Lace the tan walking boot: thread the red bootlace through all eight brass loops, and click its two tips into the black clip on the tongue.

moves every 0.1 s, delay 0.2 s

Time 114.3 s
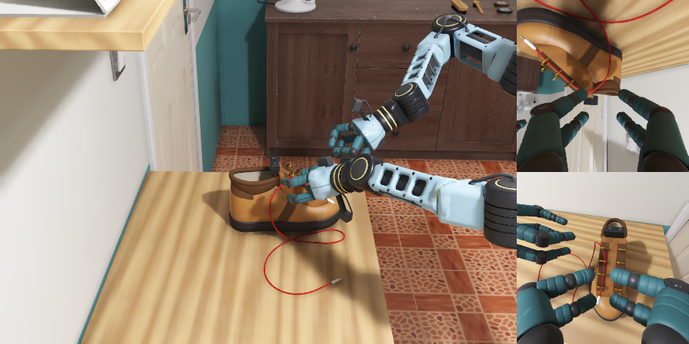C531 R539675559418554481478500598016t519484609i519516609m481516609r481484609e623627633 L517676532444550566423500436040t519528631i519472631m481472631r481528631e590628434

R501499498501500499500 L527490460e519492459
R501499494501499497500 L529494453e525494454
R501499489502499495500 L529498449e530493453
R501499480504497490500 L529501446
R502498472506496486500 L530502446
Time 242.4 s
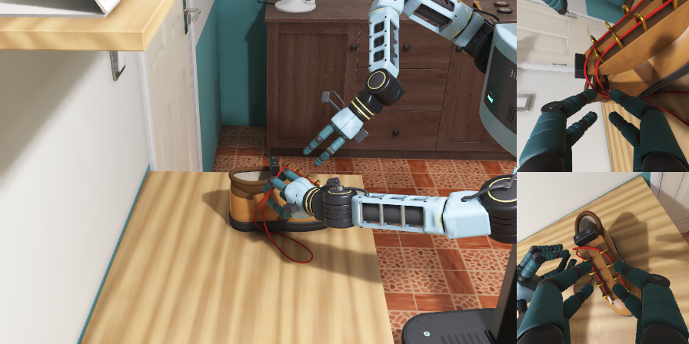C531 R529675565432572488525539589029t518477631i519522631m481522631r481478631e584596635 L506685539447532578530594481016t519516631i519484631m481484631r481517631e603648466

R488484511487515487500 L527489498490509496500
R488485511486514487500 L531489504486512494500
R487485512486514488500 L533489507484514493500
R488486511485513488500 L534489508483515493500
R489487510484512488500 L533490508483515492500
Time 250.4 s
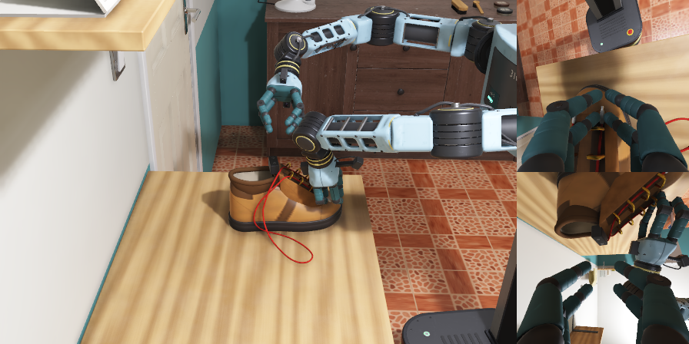C531 R508658569483553417598500480030t518477631i519523631m481523631r481477631e582627657 L540698553528592527482533407001t519510630i519492629m481489630r481508630e585627496

Lt500503501i500496501m500503499r500498499
Lt500504502i500495502m500502500r500499500
hold
Lt500499500i500501500m500506498r500495498
Lt500494497i500509496m500513494r500488495
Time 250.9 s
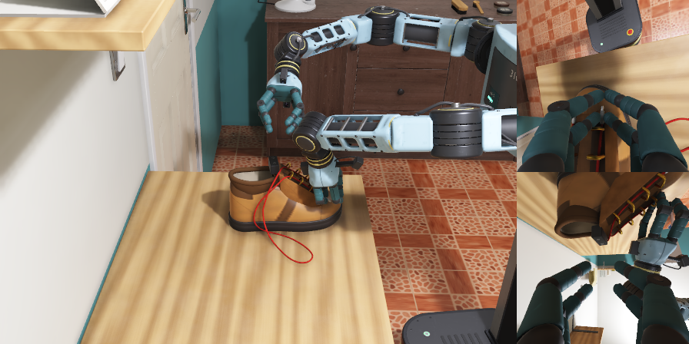C531 R508658569483553417598500480030t518477631i519523631m481523631r481477631e582627657 L540698553528592527482533407000t519510629i519493628m481489630r481509630e585627496

Lt500490495i500514493m500518491r500484492
Lt500492496
Lt500499500i500501499m500508497r500493497
Lt500504502i500495502m500502500r500499500
hold
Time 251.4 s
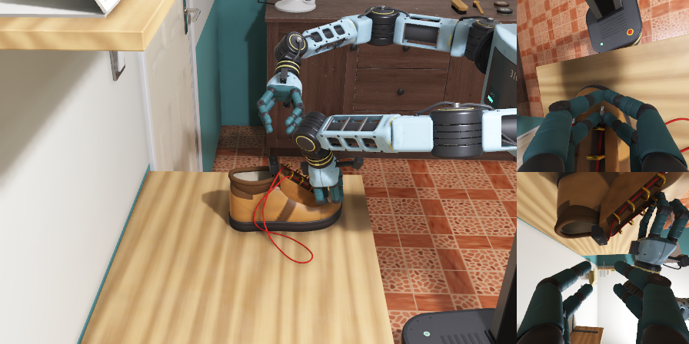C531 R508658569483553417598500480030t518477631i519523631m481523631r481477631e582627657 L540698553528592527482533407000t519507628i519496627m481490630r481508630e585627496

hold
Lt500497499i500505498m500510496r500492497
Lt500491496i500513494m500517492r500485493
Lt500490496i500514493m500517491r500484492
Lt500496498i500506497m500513494r500488494
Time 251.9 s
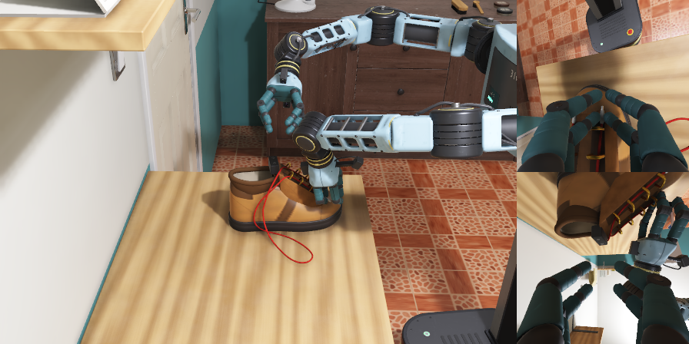C531 R508658569483553417598500480030t518477631i519523631m481523631r481477631e582627657 L540698553528592527482533407002t519510630i519492629m481489631r481508630e585627496

Lt500503501i500496502m500503499r500498499
Lt500504501i500495502m500502499r500499499
Lm500502499
Lt500499500i500500499m500506498r500495498
Lt500494498i500509496m500513494r500488495
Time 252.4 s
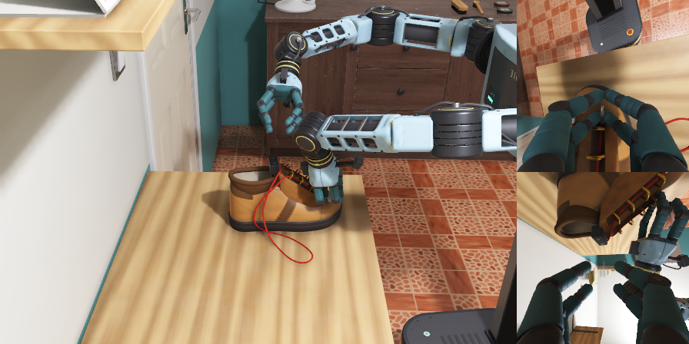C531 R508658569483553417598500480030t518477631i519523631m481523631r481477631e582627657 L540698553528592527482533407000t519509629i519494628m481490630r481508630e585627496

Lt500490496i500514493m500518491r500484492
hold
Lt500499500i500501500m500508497r500493498
Lt500504501i500495502m500502499r500499500
hold
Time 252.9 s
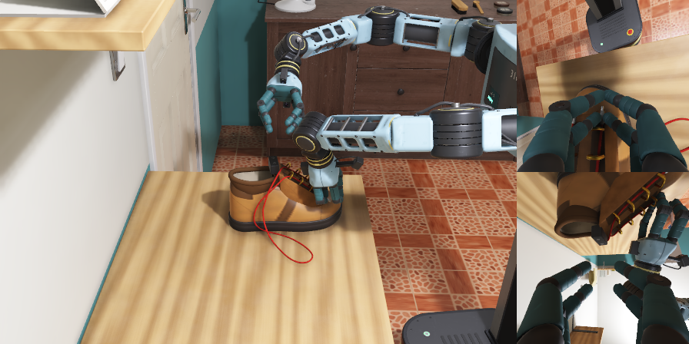C531 R508658569483553417598500480030t518477631i519523631m481523631r481477631e582627657 L540698553528592527482533407000t519507629i519496627m481490630r481508629e585627496

Lm500502499
Lt500496499i500505498m500509496r500492496
Lt500491497i500513494m500516493r500485493
Lt500490496i500514493m500517492r500484492
Lt500496498i500507497m500513495r500488495
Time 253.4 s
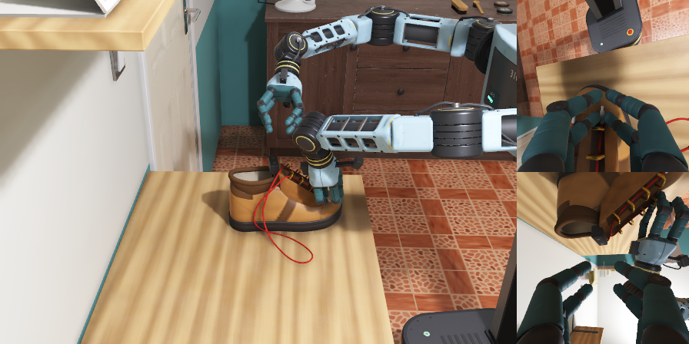C531 R508658569483553417598500480030t518477631i519523631m481523631r481477631e582627657 L540698553528592527482533407002t519510629i519492629m481489630r481508630e585627496

Lt500503501i500496501m500503499r500498499
Lt500504502i500495502m500502500r500499500
Lt500503501
Lt500499499i500501499m500507497r500495498
Lt500493496i500510495m500514493r500488494
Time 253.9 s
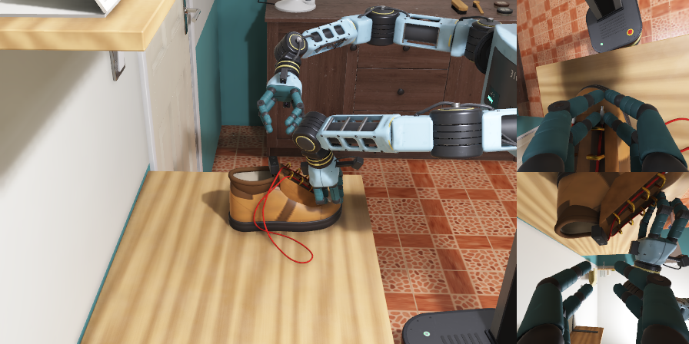C531 R508658569483553417598500480030t518477631i519523631m481523631r481477631e582627657 L540698553528592527482533407000t519509629i519494628m481490630r481508630e585627496

Lt500491496i500514493m500518491r500484492
Lt500492497m500517492
Lt500498500i500504499m500511496r500490496
Lt500504502i500495502m500502500r500499500
hold
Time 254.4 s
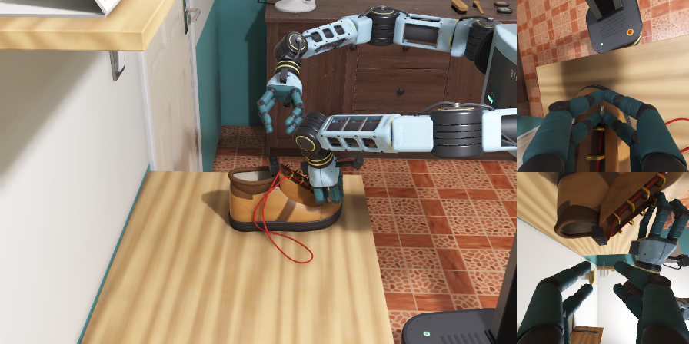C531 R508658569483553417598500480030t518477631i519523631m481523631r481477631e582627657 L540698553528592527482533407000t519507628i519496627m481491630r481508629e585627496

hold
Lt500499500i500501500m500505498r500496499
Lt500494497i500508496m500512494r500489495
Lt500490495i500514493m500518491r500484491
Lm500517492r500484492
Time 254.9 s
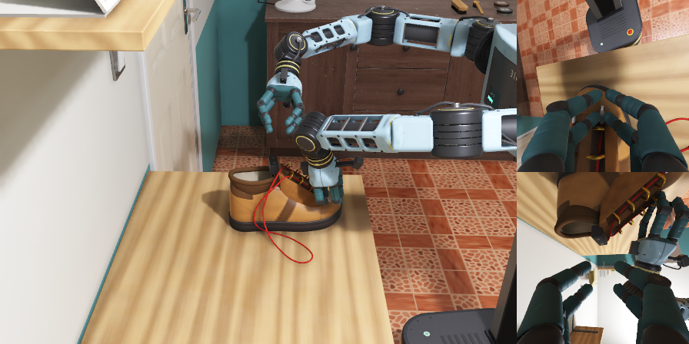C531 R508658569483553417598500480030t518477631i519523631m481523631r481477631e582627657 L540698553528592528482533407003t519511630i519492629m481489631r481509630e585627496

Lt500498500i500503499m500510496r500491496
Lt500504502i500495502m500502499r500499500
hold
Li500497501m500503499r500498499
Lt500496498i500506498m500511496r500490496
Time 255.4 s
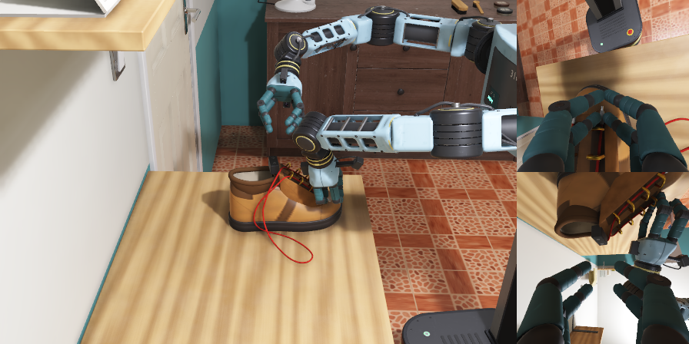C531 R508658569483553417598500480030t518477631i519523631m481523631r481477631e582627657 L540698553528592527482533407000t519508629i519495628m481490630r481508630e585627496

Lt500490496i500514494m500518492r500484492
Lt500491496i500513494m500517492
Lt500495498i500507496m500514494r500487494
Lt500503501i500497501m500504499r500497499
Lt500504501i500495501m500502499r500499499
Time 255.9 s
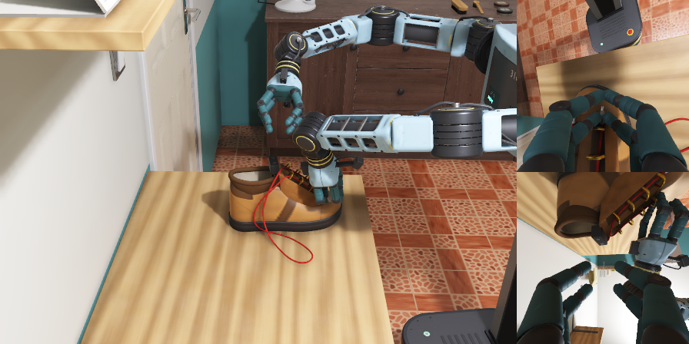C531 R508658569483553417598500480030t518477631i519523631m481523631r481477631e582627657 L540698553528592527482533407000t519507629i519496628m481491630r481508630e585627496

Li500495501m500502499
Lt500498499i500502499m500508497r500493497
Lt500491496i500512494m500516492r500485493
L501500499500501500500t500483491i500525485m500528483r500473483
L502499499499502499500t500479487i500531477m500537472r500464473
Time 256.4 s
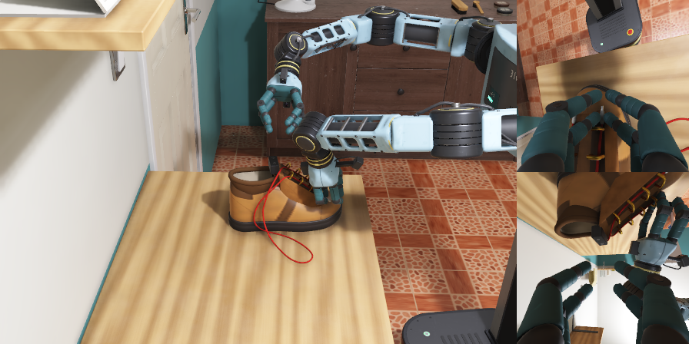C531 R508658569483553417598500480030t518477631i519523631m481523631r481477631e582627657 L540698553528592527482533407003t519510629i519492629m481489630r481508630e585627496

L503496499498503499500t500484490i500524483m500531479r500470479
L504494499496505498500t500491495i500515491m500523487r500479487
L505495498494508497500t500497499i500506497m500510495r500492496
L507493498493511496500t500503501i500497501m500501499r500501500
L509492497491514496500t500505503i500493504m500497502r500504503
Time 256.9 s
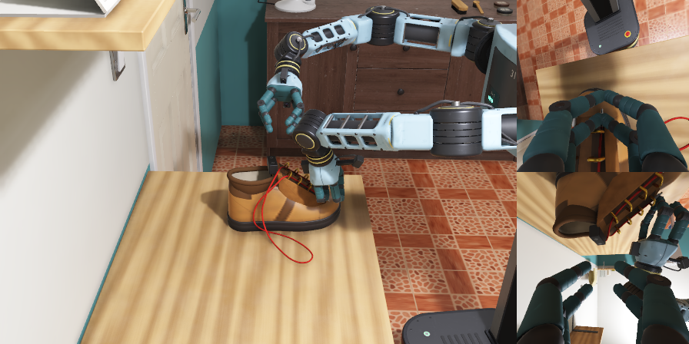C531 R509658569483553417598500480030t518477631i519523631m481523631r481477631e582627657 L540697553529592525480532407000t519507628i519497627m481495628r481502627e585626497

L511492497489516495500m500497502r500504503
L511493497488518495500
L511494496487518495500t500499501i500499501m500501501r500500501
L510494494487517495500i500501501m500502501r500498501
L511494490488516495500t500497500i500500501m500500501
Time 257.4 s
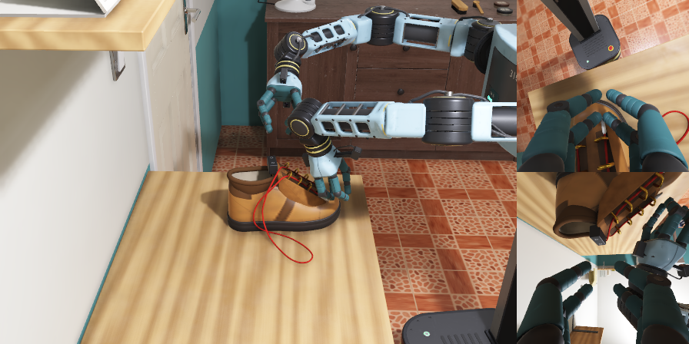C531 R508658569483553417598500480030t518477631i519523631m481523631r481477631e582627657 L543694551538592507464522409005t519512631i519491630m481491630r481507630e584626507

L510495485489515495500t500496500i500498500m500498500r500498500
L510496480490514496500t500496500
L509497477491513496500t500496500
L509497475492512496500t500492496i500515494m500516493r500485493
L511497473492512496500t500482489i500531482m500532481r500470480
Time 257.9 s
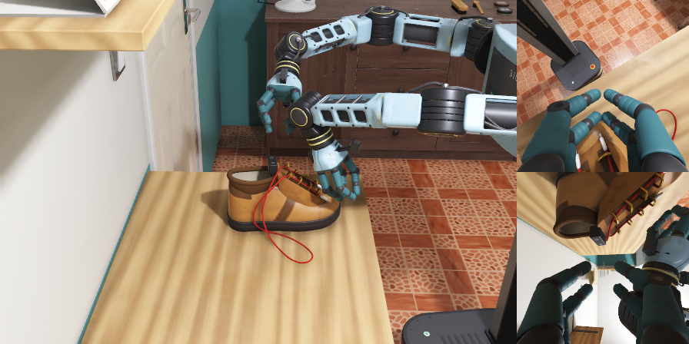C531 R508658570483553417598500480030t518477631i519523631m481523631r481477631e582627657 L547692547543588481444509418003t519508631i519490631m481490631r481506631e585625514

L515496471493510497500t500475482i500540469m500541468r500461467
L521496467494508497500t500481487i500532477m500533475r500468474
L527494463496506498500t500488492i500523485m500525484r500475483
L531494460497505498500t500494496i500515492m500516491r500484490e508477461
L534494459497504498500t500500499i500505497m500506496r500494496
